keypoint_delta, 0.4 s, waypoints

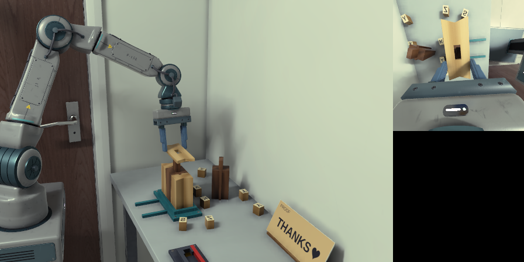R -64 510 1324, 10 97 -22, -92 0 -39, 55. Camera 703, 0 33 95, 100 -1 0

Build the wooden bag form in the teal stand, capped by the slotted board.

R496507503487500494510499504
